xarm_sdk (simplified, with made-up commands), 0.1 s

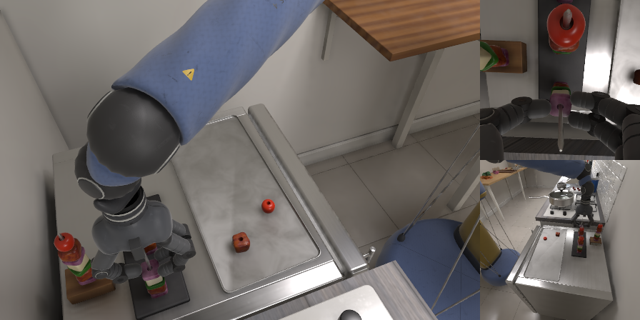R 1030 27 943, 0 0 -100, -100 -3 0, 23, tips 0 -23 159, 15 22 160, -15 22 160. Camera 971 361 1548, -20 -64 -74, -95 31 -1
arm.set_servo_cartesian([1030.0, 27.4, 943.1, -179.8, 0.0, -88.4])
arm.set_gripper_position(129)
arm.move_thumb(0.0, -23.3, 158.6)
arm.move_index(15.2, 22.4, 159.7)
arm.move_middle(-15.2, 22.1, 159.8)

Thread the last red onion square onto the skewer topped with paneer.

arm.set_servo_cartesian([1030.0, 27.2, 943.0, -179.8, 0.0, -88.3])
arm.set_gripper_position(130)
arm.move_thumb(0.0, -24.3, 158.6)
arm.move_index(15.2, 23.4, 159.7)
arm.move_middle(-15.2, 23.1, 159.8)
